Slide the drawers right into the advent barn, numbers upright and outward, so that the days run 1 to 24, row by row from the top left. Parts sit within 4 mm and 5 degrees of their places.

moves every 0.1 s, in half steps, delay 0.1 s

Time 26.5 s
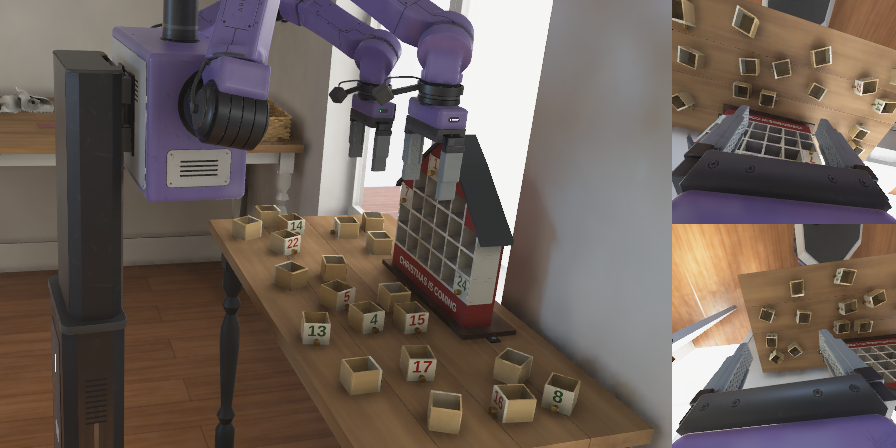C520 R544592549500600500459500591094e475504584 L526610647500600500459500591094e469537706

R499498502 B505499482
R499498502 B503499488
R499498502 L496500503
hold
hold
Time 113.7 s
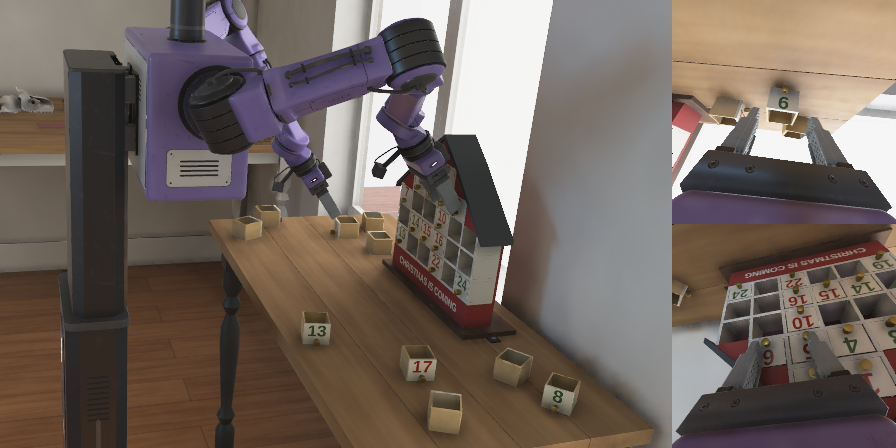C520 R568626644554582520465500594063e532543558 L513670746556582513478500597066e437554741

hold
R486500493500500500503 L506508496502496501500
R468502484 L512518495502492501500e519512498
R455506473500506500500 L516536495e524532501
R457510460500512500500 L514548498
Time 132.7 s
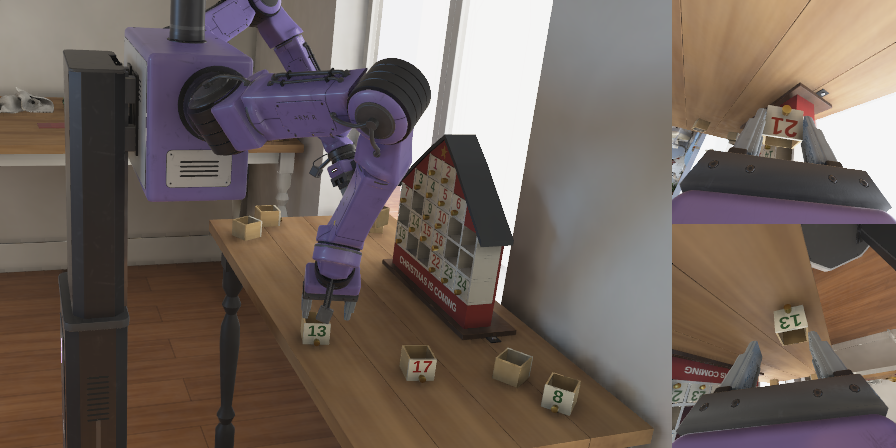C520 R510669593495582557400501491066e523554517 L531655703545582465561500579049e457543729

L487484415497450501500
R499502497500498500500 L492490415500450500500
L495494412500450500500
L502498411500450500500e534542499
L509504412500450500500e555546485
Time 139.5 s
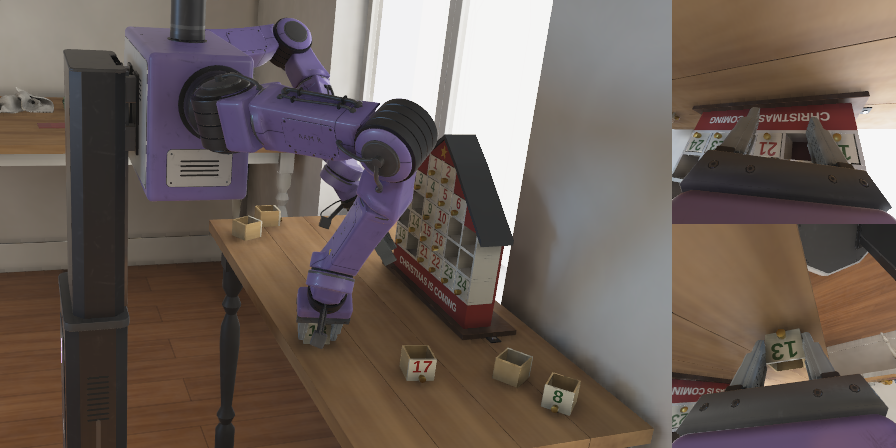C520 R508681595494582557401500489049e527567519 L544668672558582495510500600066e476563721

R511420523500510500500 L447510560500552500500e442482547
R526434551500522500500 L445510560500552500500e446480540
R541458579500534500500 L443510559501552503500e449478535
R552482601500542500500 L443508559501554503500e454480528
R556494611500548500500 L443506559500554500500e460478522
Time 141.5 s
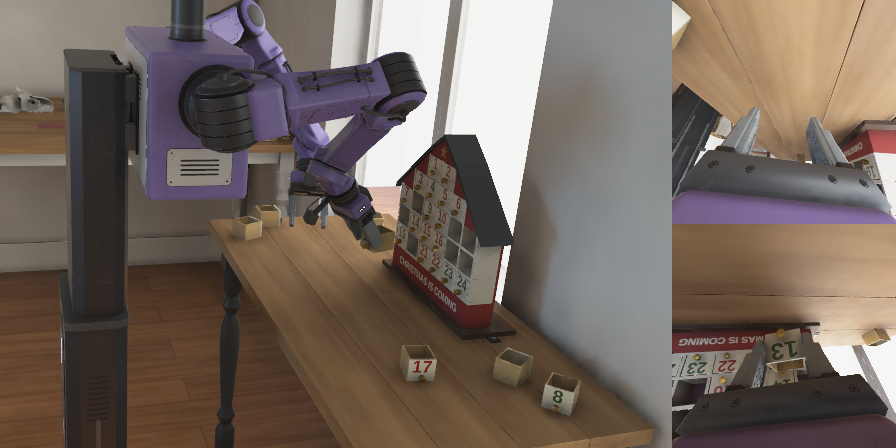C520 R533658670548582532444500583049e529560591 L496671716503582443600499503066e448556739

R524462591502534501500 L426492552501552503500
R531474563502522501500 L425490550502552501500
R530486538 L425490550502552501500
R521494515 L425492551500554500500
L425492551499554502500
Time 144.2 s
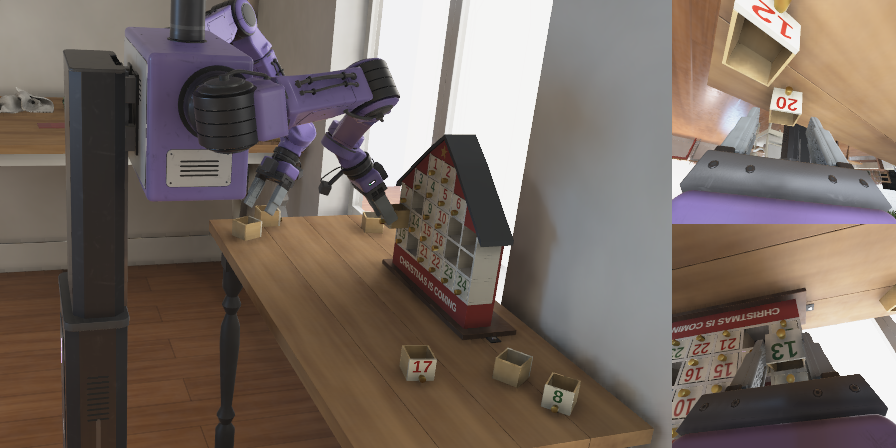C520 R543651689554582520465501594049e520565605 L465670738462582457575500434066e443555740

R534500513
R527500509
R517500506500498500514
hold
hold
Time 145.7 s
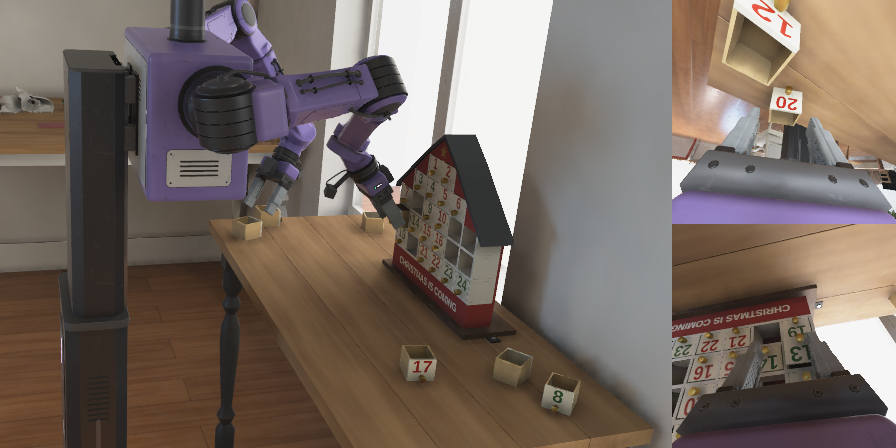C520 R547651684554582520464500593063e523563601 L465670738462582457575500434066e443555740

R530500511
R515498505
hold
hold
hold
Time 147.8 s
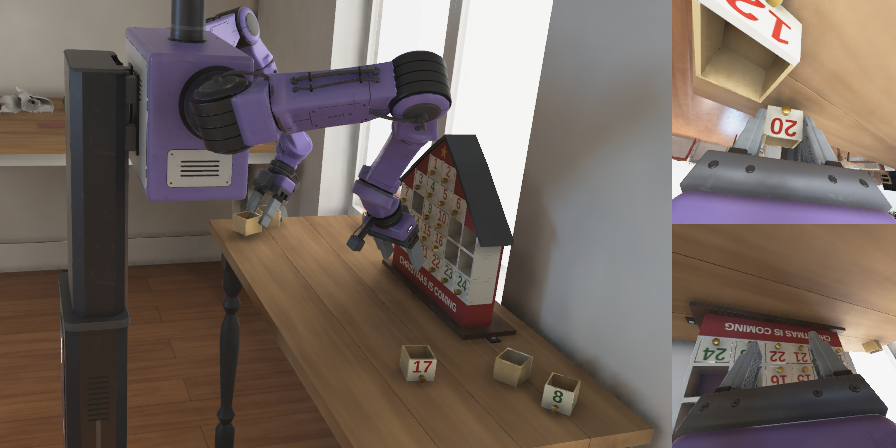C520 R550658637535582546420501560066e536554551 L463676735462582457575500434049e444559740

R509520359499452502500 L542462474499464502500
R511520360499452502500 L553488466499456502500
R511520360499452502500 L561502464500450500500
R512520358499452502500 L562508462500448500500
R510520357500452500500 L564508463500448500500
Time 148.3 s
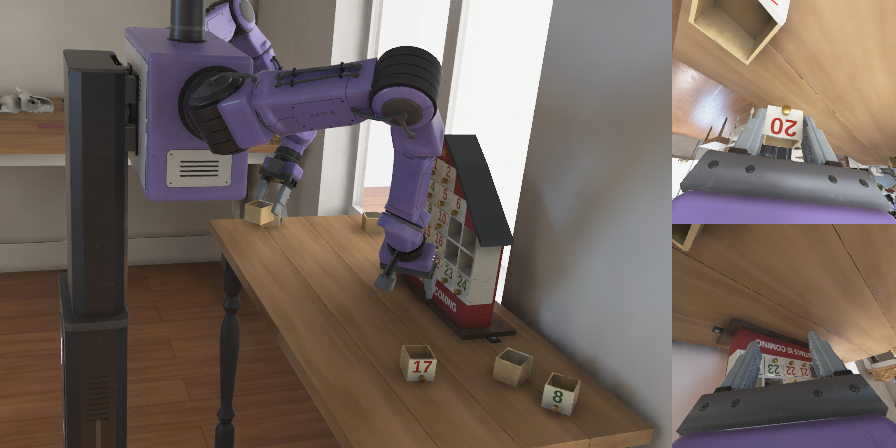C520 R552661609518582555405501531066e529550529 L471669730472582450588500452049e442554740

R513520356500452500500e471488456 L562508462500448500500
R514522354500452500500e476496463 L562508462500448500500
R514530357497452501500e485508472 L563508460499448497500
R515536364497454501500e491524473 L563506460499448497500
R512534392497464501500e497528480 L561506459501448498500
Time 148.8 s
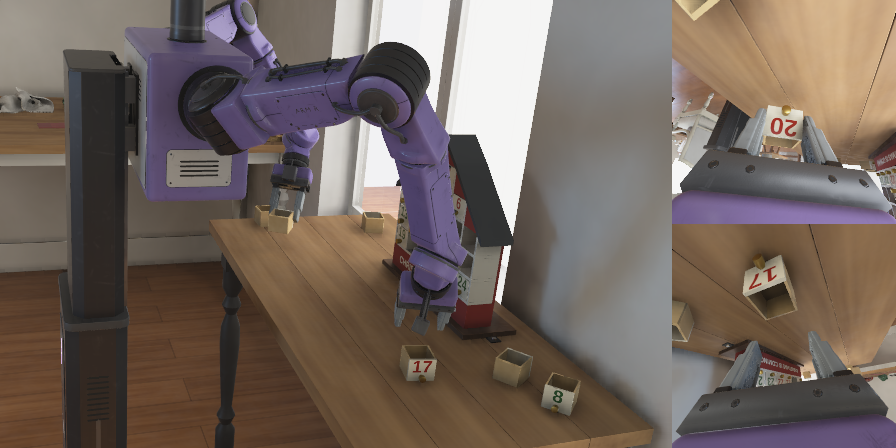C520 R553666582499581558400501498066e523549519 L483670722491582443599501486049e443555740

R509526424498476499500e501524489 L561504459500448500500
R503516459 L558504460500448500500
L560504461500448500500
L558504462500448500500
L557502459498448499500
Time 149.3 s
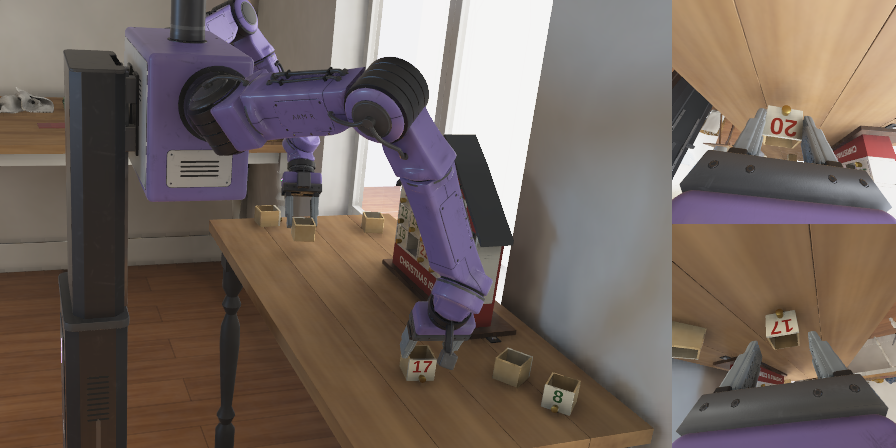C520 R555670567490582557402501481066e522553516 L495672714512582444598500521049e444555740

L557500459498448499500
L555500458500448500500
L553498457500448500500
L553498457500448500500
L551496457501448498500
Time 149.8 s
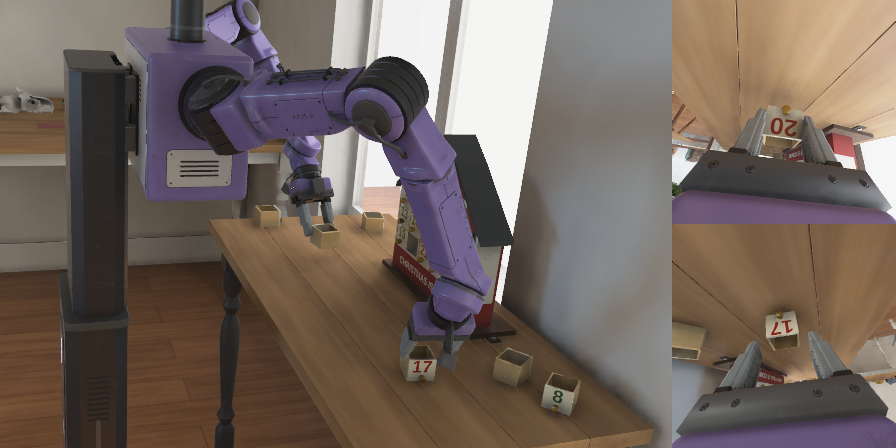C520 R555670567490582557402501482066e522553516 L506672706530582451584500554049e446555739

R500500500 L550496458501448498500
L549494457501448498500
L547494456500448500500
L545494456500448500500
L545492456500448500500
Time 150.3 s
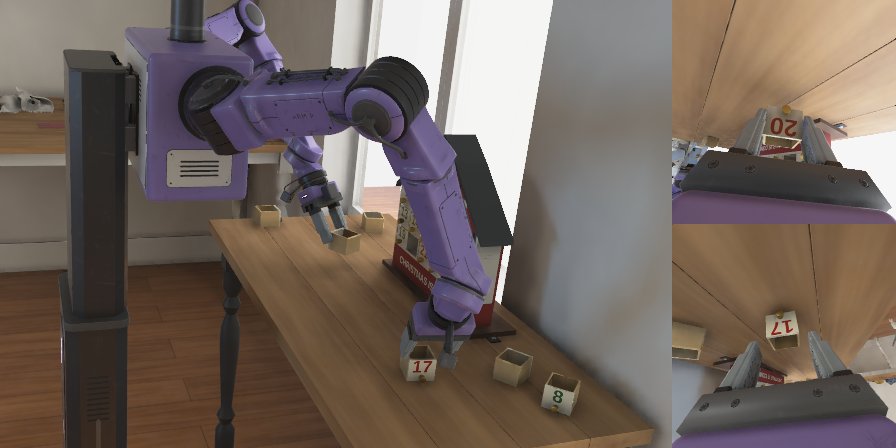C520 R555670567490582557402501482066e522553516 L516671698546582466561500580049e448557738

L543492455500448500500e521530497
L541490454498448499500e529534492
L540488453498448499500e536534487
L538488452500448500500e546526481
L535486453500448500500
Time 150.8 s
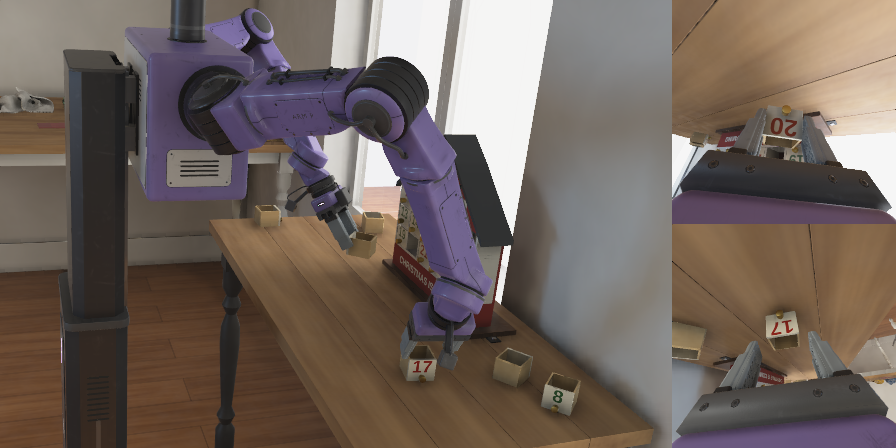C520 R555670567490582557402501482066e522553516 L525670689555582483529500596049e454562737

L533486452500448500500
L532484451501448498500
L533484449501448498500
L532482451501448498500
L535482453500450500500
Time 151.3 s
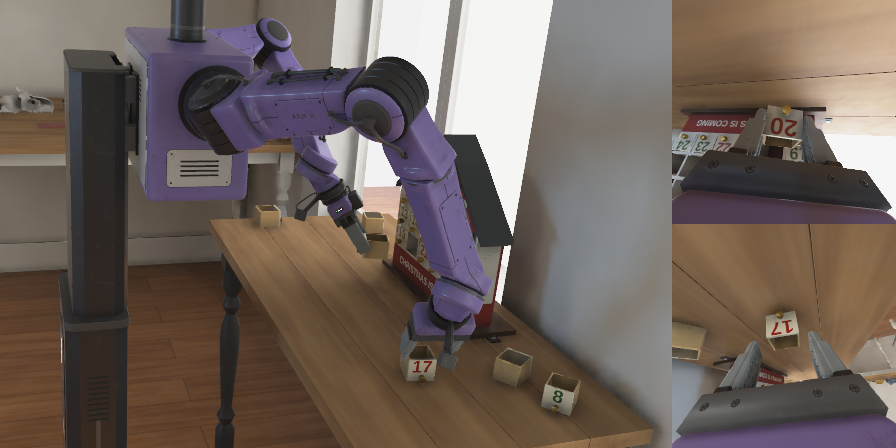C520 R555670567490582557402501482066e522553516 L532667680557582504494500600049e466566730

L543484464500456500500
L550486476500464500500
L547490490e530508468
L538494501498488499500e511510488
L522496505
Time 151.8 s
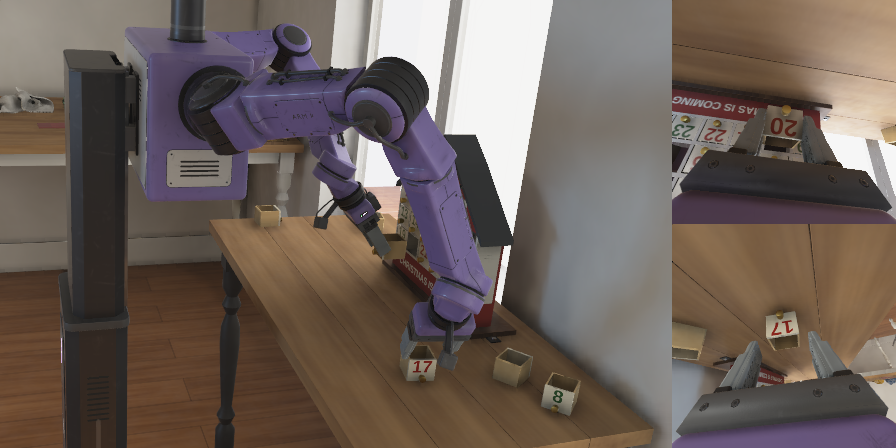C520 R555671567490582557402501482066e522553516 L540664673554582520466500594049e478567719

L512500504
R500498500
hold
hold
hold
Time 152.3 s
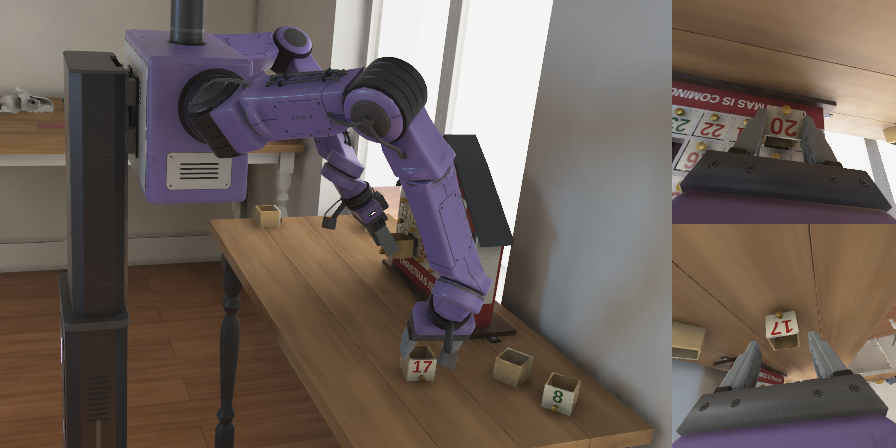C520 R555670567490582557402501482066e522553516 L543664674554582520464501593049e478568719

L505500503502500501500
L511498505
L520498510
L526498511
L522500509
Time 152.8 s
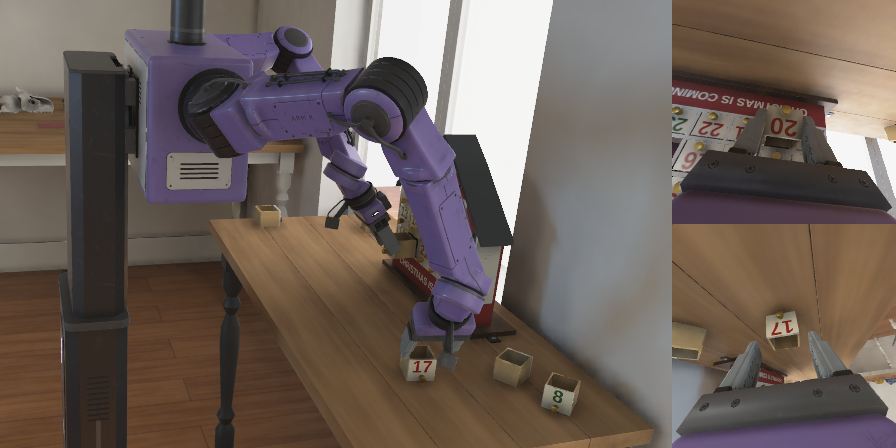C520 R555670567490582557402501482066e522553516 L545664674554582521464500593049e478568718

hold
L505500503
hold
hold
L512500506
L524500510
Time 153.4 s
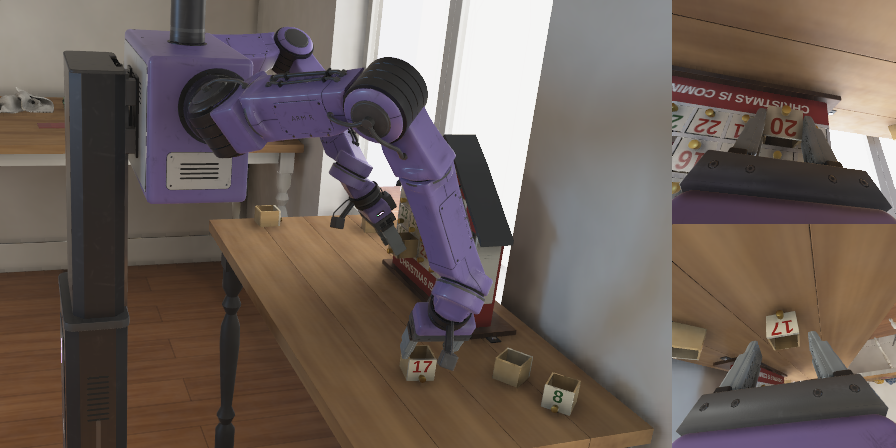C520 R555670567490582557402501482066e522553516 L548664675554582521464500593049e479568718

L532500512
L532498512
L525498508
L517498506500500500514
hold
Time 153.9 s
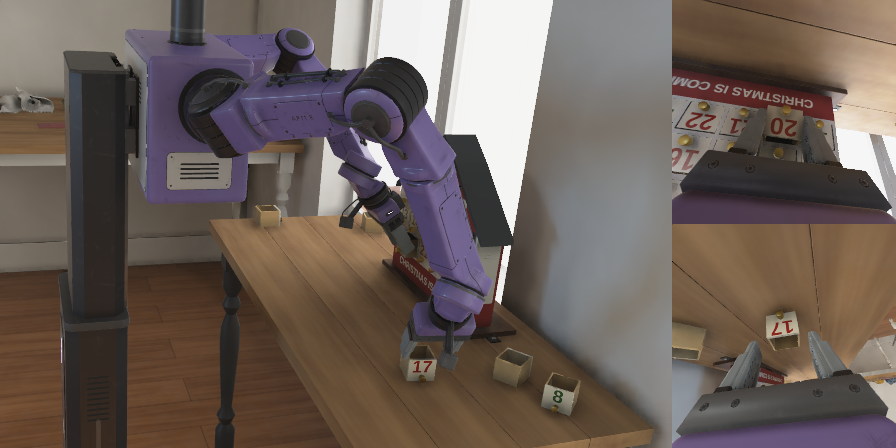C520 R555671567490582557402501482066e522553516 L553664677553582521464500593049e479568717

L504500502
hold
L496500500
L470500489
L447500475
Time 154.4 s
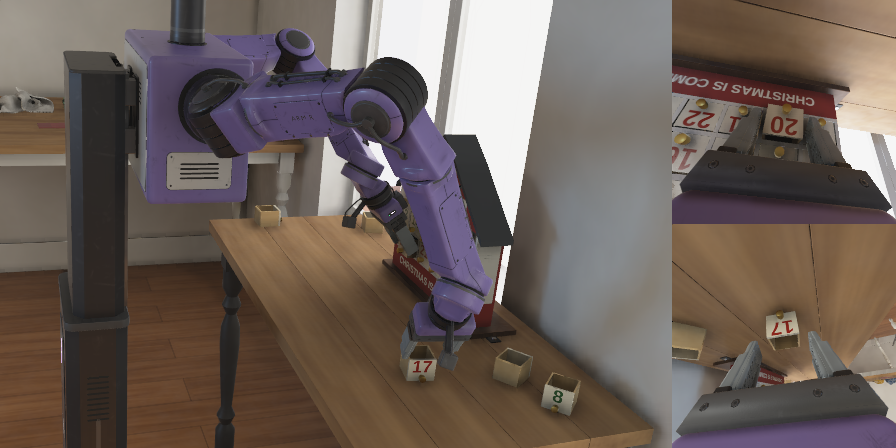C520 R555670567490582557402501482066e522553516 L553664678553582521464500593063e480568717

L455500457e506502492
L482500446
L522500462
L548502489
L556500508
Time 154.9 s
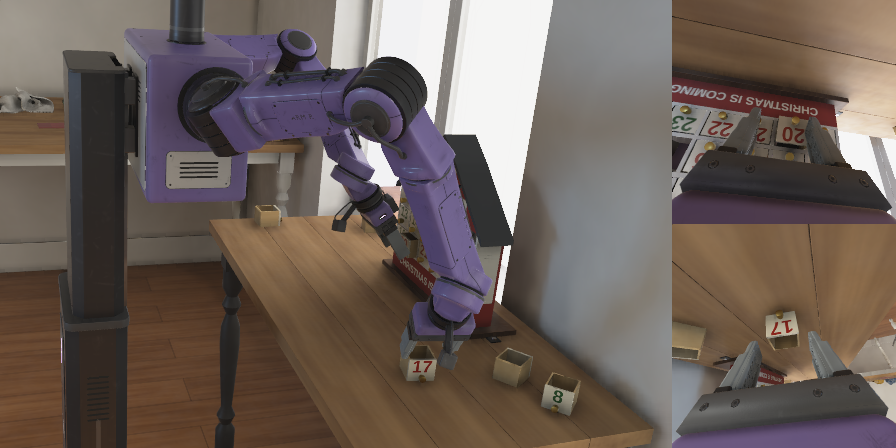C520 R555670566490582557402501482066e522553516 L549664670553582521464499593063e481569715

L548498516
L530498511
hold
hold
L502500501
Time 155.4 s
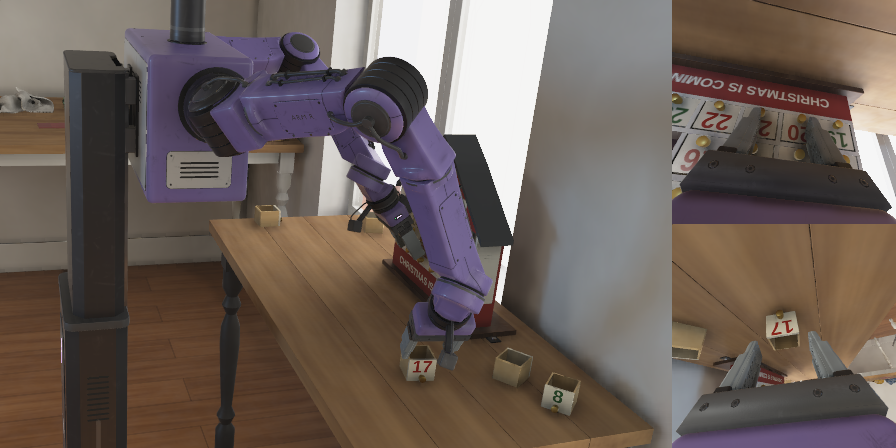C520 R555670567490582557402501482066e522553516 L557664672553582521464500593063e483570712

hold
L501500503
R501504503 L497500501500502500503
R500526509499502502500 L485500495
R500550513499504502500 L467500490500500500500
R498560517 L451500491500494500500
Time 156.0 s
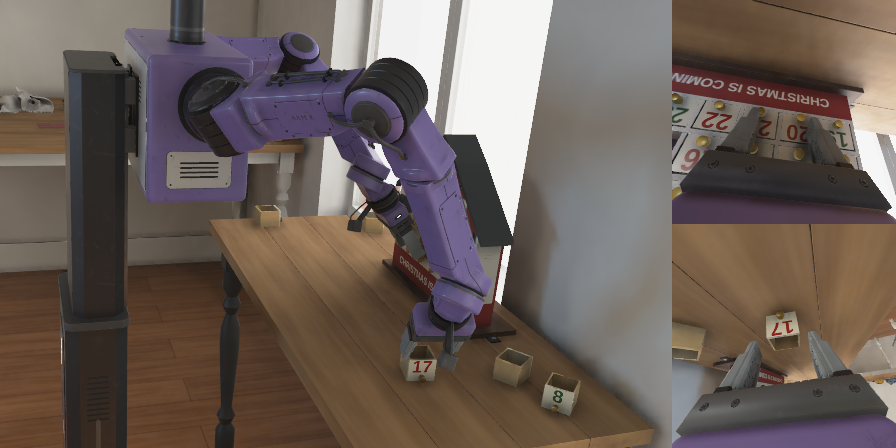C520 R555671567490582557402501482066e523554516 L556664672553582520465500594066e483570713

R499556515 L445500499500486500500
R497538510 L448502518500474500500
R497522505500500500460 L451502538500460500500e492502512
R499510502500500500460 L455502553500452500500
R502504501500500500460 L457502563500448500500
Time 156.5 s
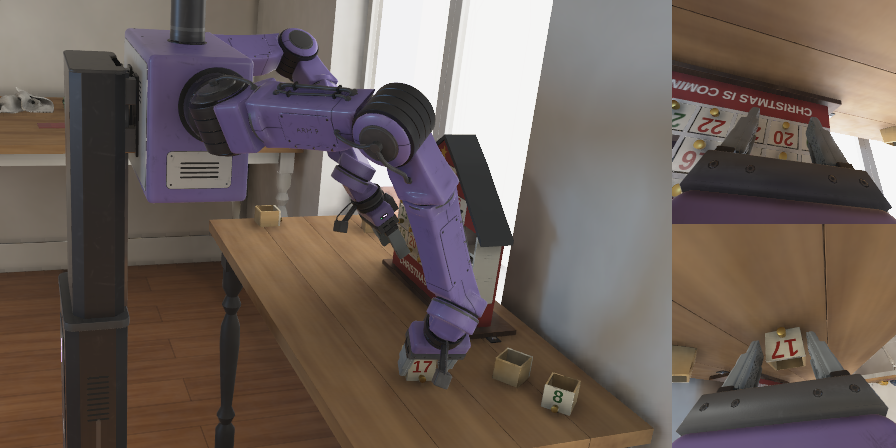C520 R555681569490582557401500483049e526562518 L547664673551582526455500589066e481568714

R500504500500500500490 L457502563500446500500
R500500500500500500490 L458502564500446500500
R500482500500500500490 L458502561500444500500
R501458503 L458502561500446500500
R504430509500504500500 L455502562500446500500
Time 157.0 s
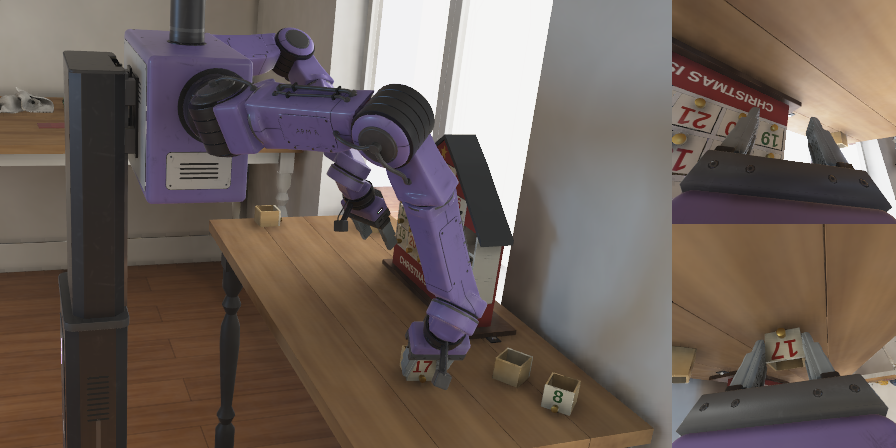C520 R555681569490582557401500483049e526562518 L538664685539582542426500567066e479568717

R504418518500510500500 L455500562502446501500
R511434539500522500500 L455500562502446501500
R520458562500536500500 L456500561500446500500
R525482578500544500500 L454502560500446500500e478508525
R526494585500548500500 L454502560500446500500
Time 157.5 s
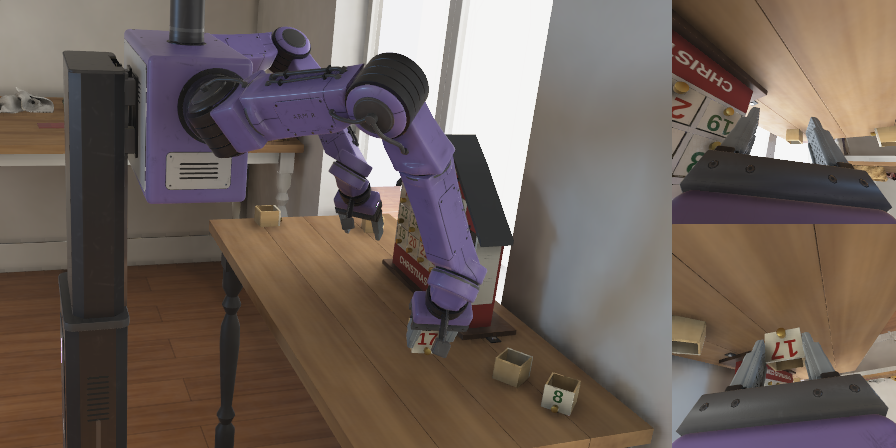C520 R556668574496582557400500493049e523552518 L530664697521582553407500536066e477568720

R523498588500550500500 L455502558500446500500
R518496588500552500500 L455502558500446500500
R514492588500552500500 L453502557500446500500
R509490588501552498500 L453502557500446500500
R505486588501552498500 L453502557500446500500
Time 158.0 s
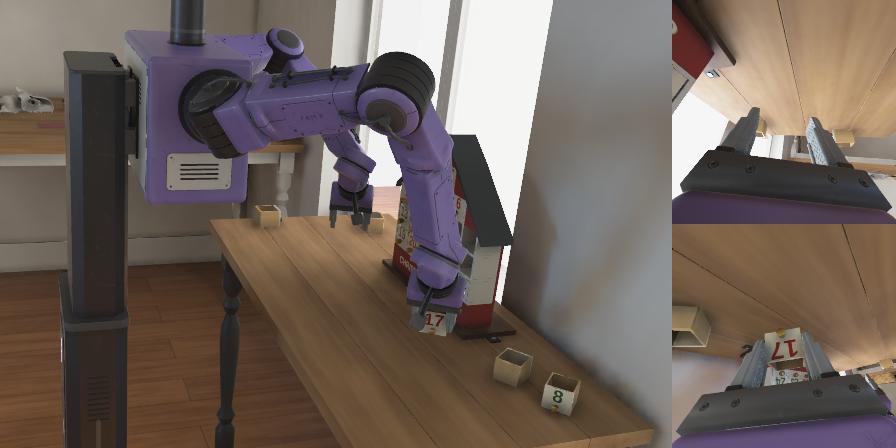C520 R561667591515582555404500526049e526552523 L521665709501582557400501500066e472570725

R501482586501552498500e519528521 L454502555500446500500
R498478584500550500500e520528526 L454502555500446500500
R492474581502550501500e522524531 L455502553500446500500
R485470578502550501500e524518546 L455500553500446500500
R479468577500552500500e526510556 L455500553500446500500
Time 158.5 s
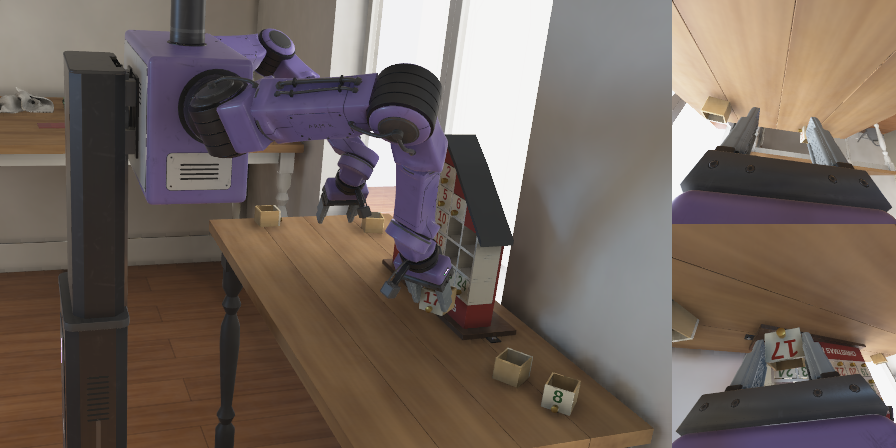C520 R561664608533582547418500558049e530557528 L512665720480582553407501464066e467571730

R475464575500552500500e525502574 L455502553500446500500
R473462571500552500500 L456502552500446500500
R470458568500550500500 L456502552500446500500
R472458564501550498500 L456502552500446500500
R487462561501544498500 L457500550500446500500
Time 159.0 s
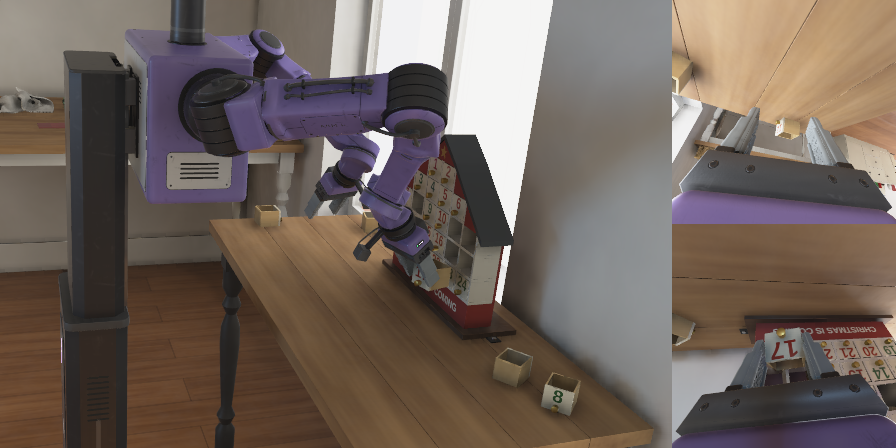C520 R557657623547582533443500582049e535557542 L503666730462582542426501433066e460573734

R504468554500536500500 L459500551500446500500
R518478540500522500500 L459500551499446502500
R522488527500512500500 L459502551499446502500
R518496514 L459502549500446500500e462516517
R511498505 L459500549500446500500
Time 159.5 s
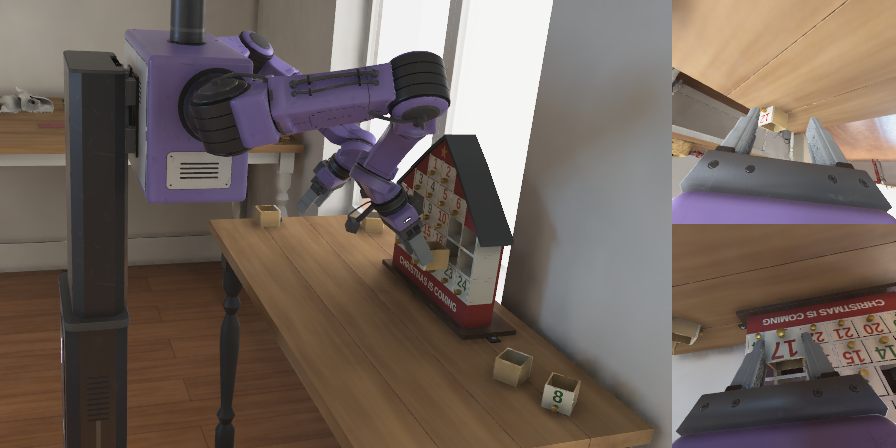C520 R557651633553582521463500593049e536555555 L495666740449582526455500411066e454574738

L459500549500446500500
L459502549500446500500
R500500500 L461502550500446500500
L462502548500446500500
L462502548500446500500
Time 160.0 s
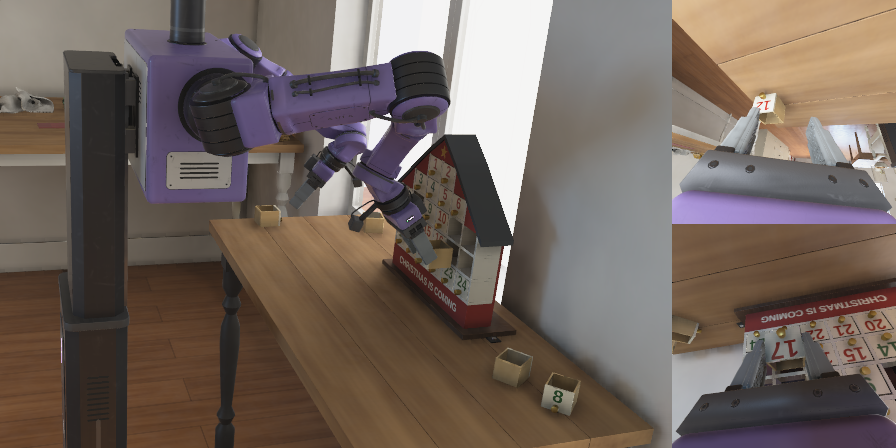C520 R558651634553582521464500593049e536555556 L487666750444582505491500400066e447577741

L462504548500446500500
L464512549500448500500
L466518545500450500500
L475520536502462501500
L483518525502474501500
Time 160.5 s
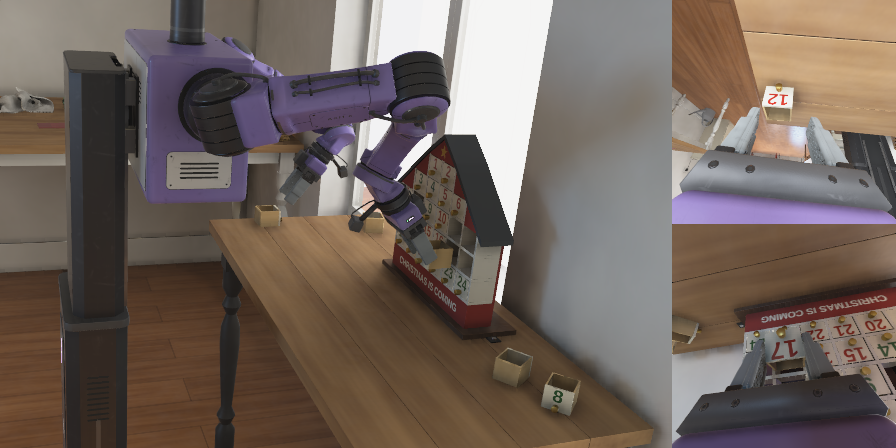C520 R558651633553582521464500593049e536555556 L480668759445582485527500404066e443580742

hold
L497506505500494500500
hold
hold
hold
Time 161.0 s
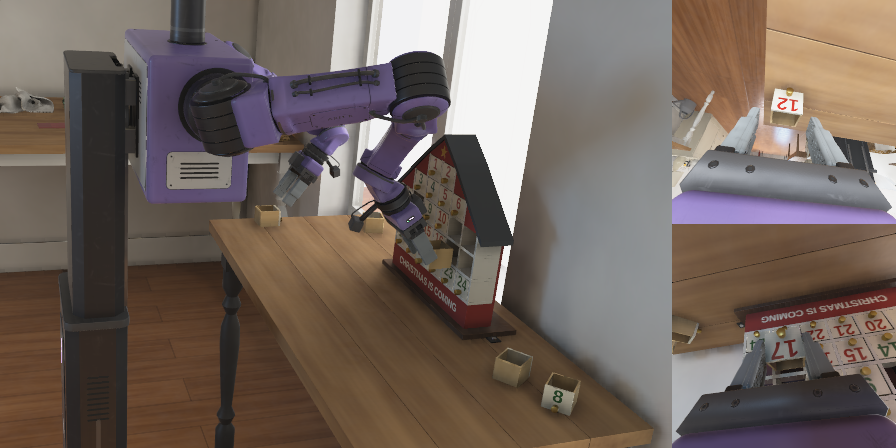C520 R559651633553582521464500593049e536555556 L478670762447582479538500407066e443582742

hold
R506498501
R514496503500502500500
R524496506
R529498510e502508501
R523500507
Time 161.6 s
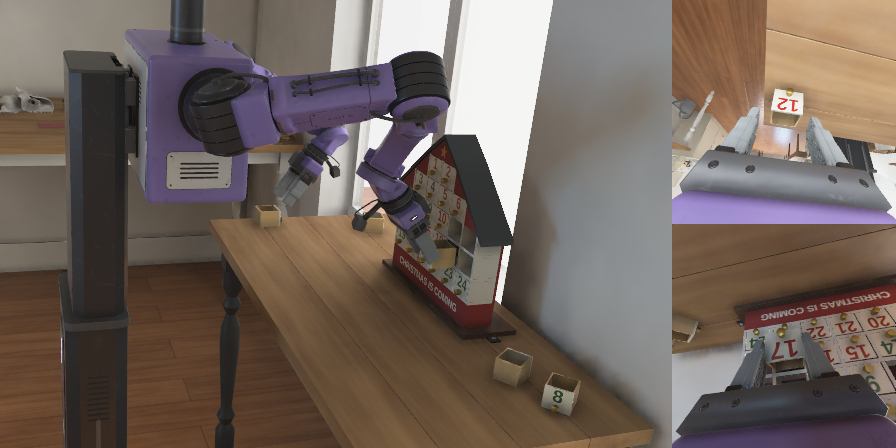C520 R561651634554582521464500593049e536555556 L478670762447582479538500407066e443582742

R513500505
hold
hold
hold
R513500505
R524500510
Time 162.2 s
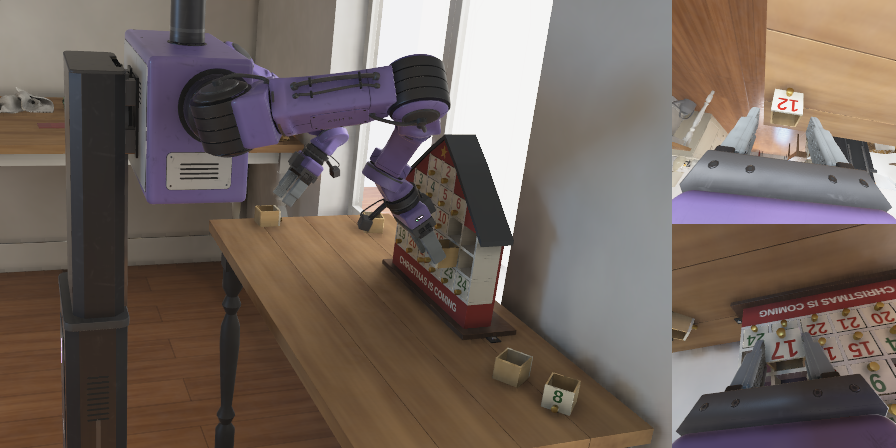C520 R563651635554582521464500593049e536556556 L478670762447582479538500407066e443582742

R532500512
R532500512
R527500509
R517500506500500500514
hold
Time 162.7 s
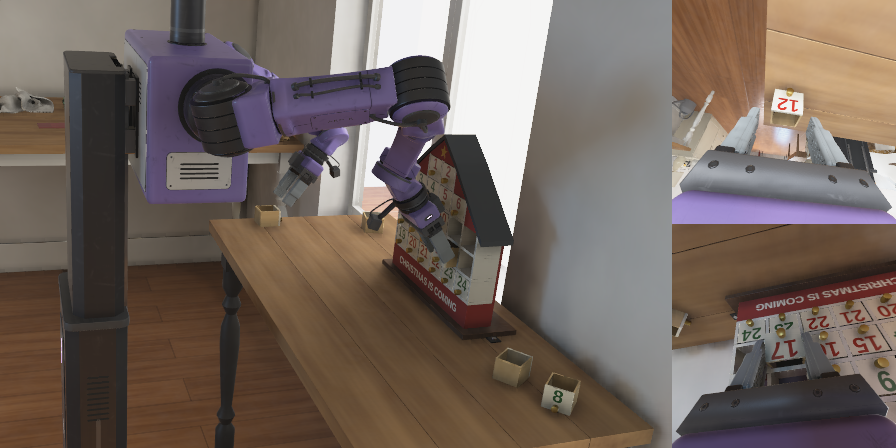C520 R568651637554582520464500593049e536557558 L478670762447582479538500407066e443582742

hold
hold
R496500498
R472500488
R446500482
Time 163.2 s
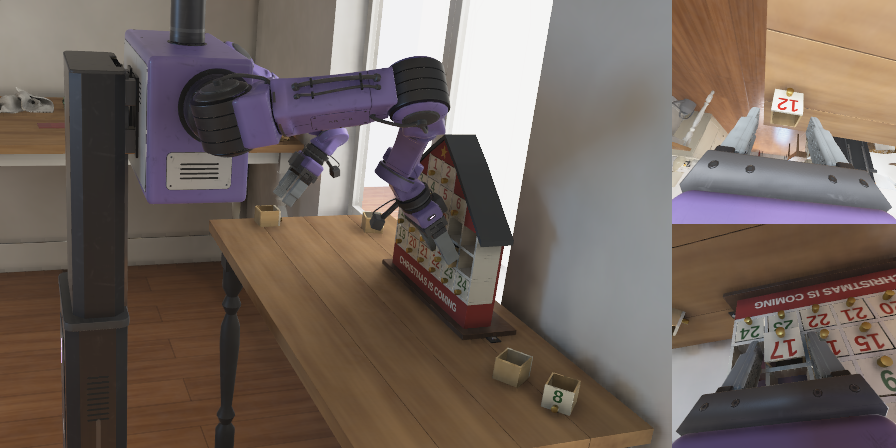C520 R569651637554582520464500593063e536557558 L478670762447582479538500407066e443582742

R436500501 L498498499
R450498528 L498498499
R489498544e502510537
R527500543
R547502531
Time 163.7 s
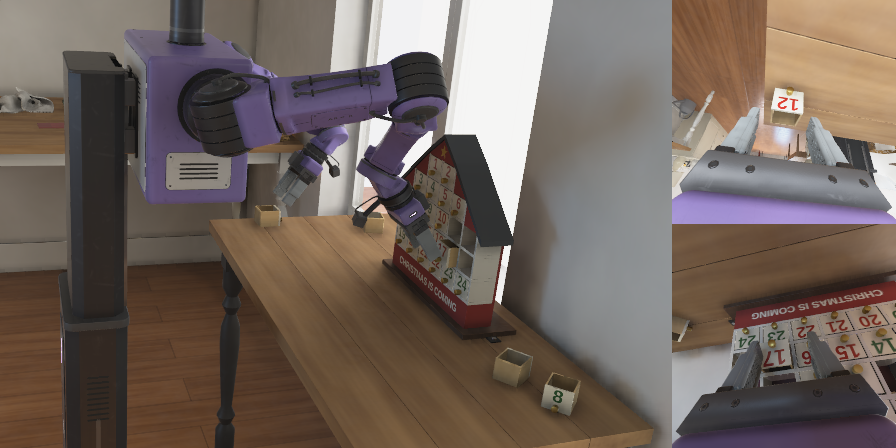C520 R561651640554582520465500594063e536556561 L478670762447582479538500407066e442582742

R546502519
R531498509
hold
R505498503
hold
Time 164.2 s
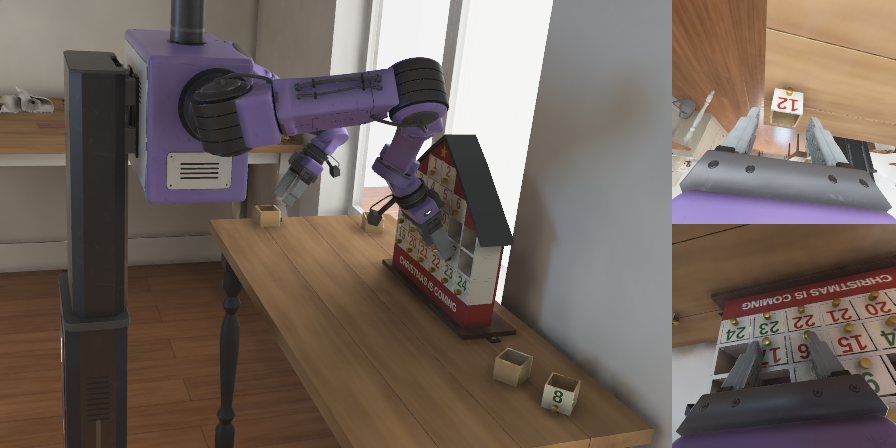C520 R568651643554582520464500593063e536558563 L478670762447582479538500407066e442582742

hold
hold
R484500492500500500503 L496508494500496500500
R468502484 L493518487500494500500
R457506469500498500500 L487536486
R465512453500494500500 L486548488
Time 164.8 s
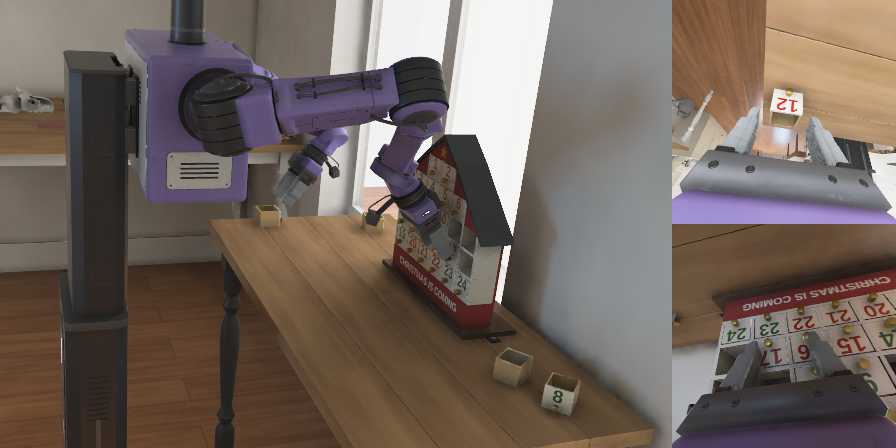C520 R566651643553582520464500593066e536557563 L477671762447582478539500408066e442582742

R492520427500486500500 L485554490500498500500
R520528403500478500500e497508400 L488552492
R543530385500474500500e490512374 L491538495
R555530378500472500500 L496520495500500500460
R561526376500472500500 L496508498500500500460
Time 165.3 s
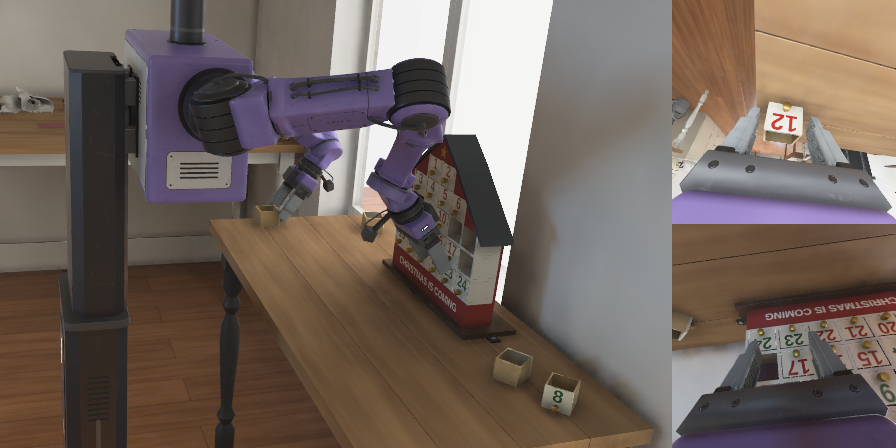C520 R565655629551582525455500590066e536557549 L475681760447582477540500409066e443587741

R563524377500470500500 L498502499500500500460
R564522378500470500500 L498502499500500500490
R568520380500472500500 L500498500500500500490
R568520380500472500500 L500480500500500500490
R568518380500472500500 L500458500
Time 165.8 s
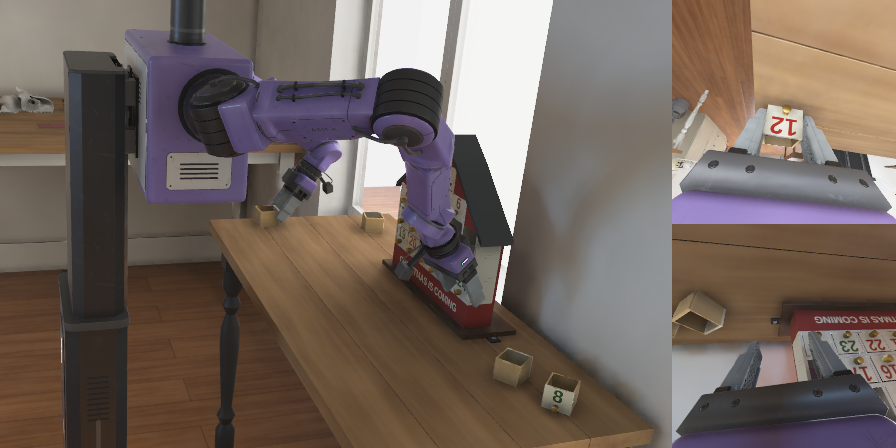C520 R578660604545582535439500579066e530558528 L475681760447582477540500409049e443587741

R570516381500472500500 L503430495501504498500
R572514380501472498500 L505414485500510500500
R575510379499472497500e517470560 L517422466500524500500
R575510379499470497500e520496553 L527442447499536502500
R575510379498470499500 L537462431499546502500
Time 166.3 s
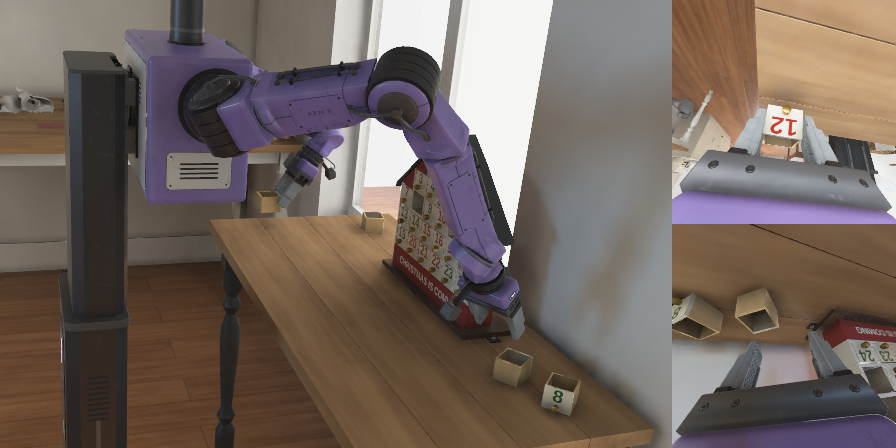C520 R591663581538582543425500566066e529551530 L475669758447583480536500407049e438580743

R572514380500470500500 L541476424499552502500
R571522382500470500500 L543480421500554500500e526490493
R566528388500472500500 L543482421500554500500
R550528411498478499500 L543482421500554500500
R533522440498486499500 L543484423500552500500
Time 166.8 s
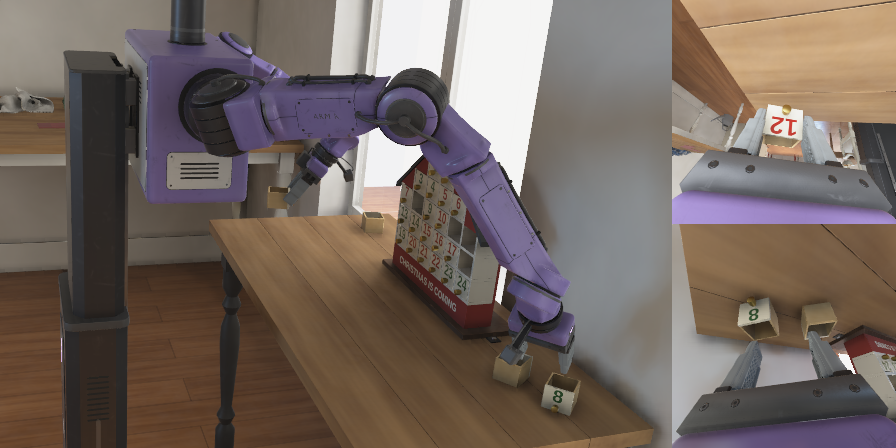C520 R606667558529581550413500549066e534560534 L483664744443582499503500400049e442576742

R516514468 L543484423500554500500
L543484423500552500500
L544484422500554500500
R501500498500500500500 L546482423500552500500
L547484421499554502500
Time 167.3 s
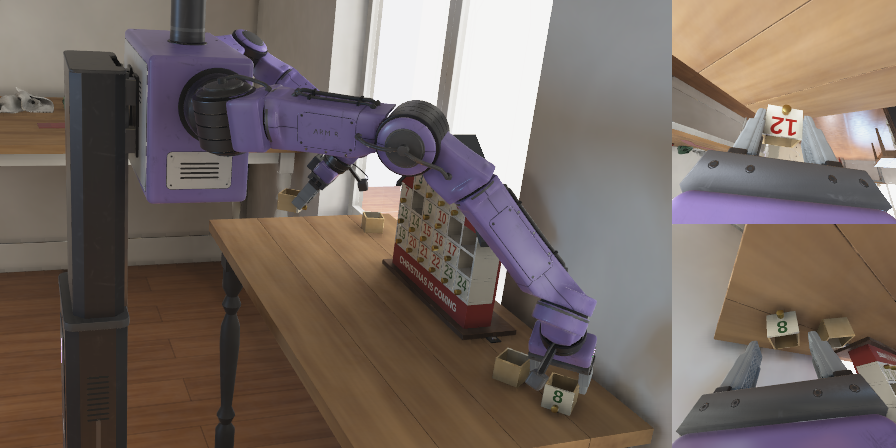C520 R610670550526582552410501544066e534569534 L492660729446582519467501406049e452574739

R500500500 L547482421499552502500
L547484421500554500500
L547484421500552500500
L547484421498554499500
L550482420498554499500
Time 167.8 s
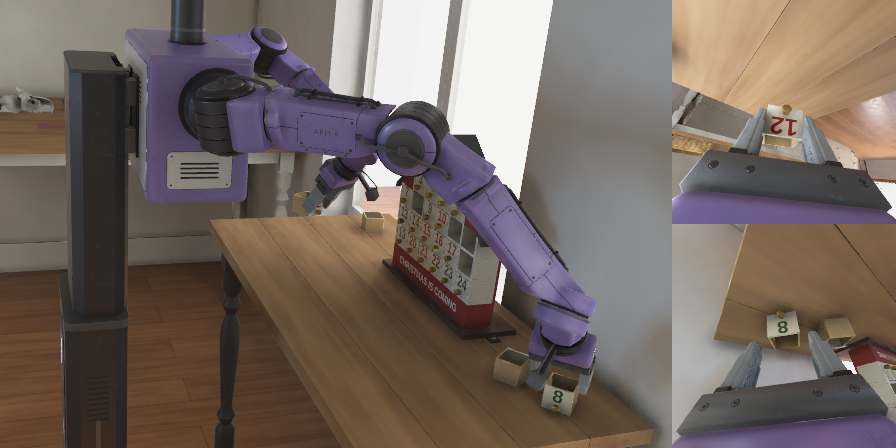C520 R610670550526582552410501544066e534569534 L501657713456582537436500424049e464570732

L550482420500554500500
L550484420500554500500
L549484417500554500500e553492444
L551484418500552500500
L551482418500552500500
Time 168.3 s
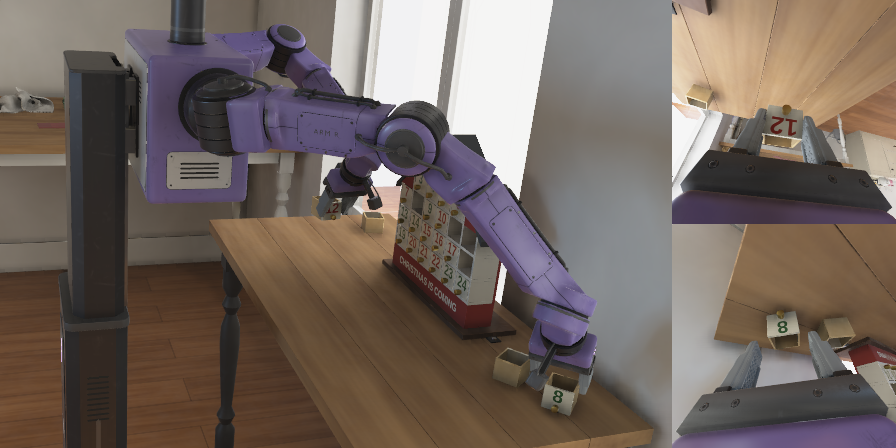C520 R610670550526582551410501544066e534569534 L511654698472582550412500452049e475567722

L551484418500552500500
L552482416498554499500
L550484415498554499500
L551482414500554500500
L551484414500554500500
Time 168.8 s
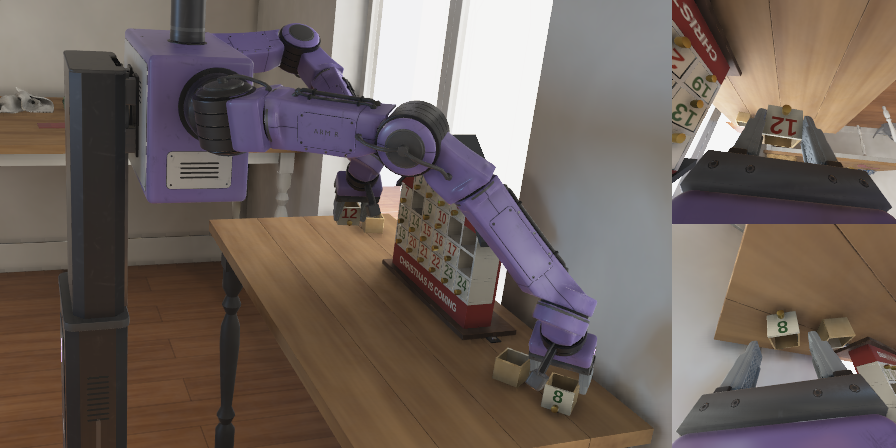C520 R610670550526582552410501544066e534569534 L521651681492582557401500486049e484564710

L551482414500554500500
L551484414500554500500
L551484414500554500500
L551484414499554497500
L552482412499554497500
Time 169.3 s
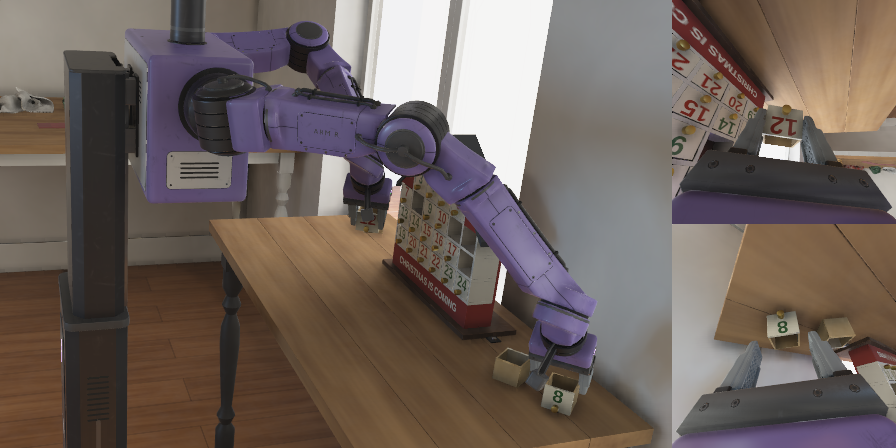C520 R610670550526582552410501544066e534569534 L531648664512582556403499522049e489562698

L550482411498554499500e513496453
L550482411500554500500e511500456
L550484411500554500500
L550482411500554500500
L548484410500554500500
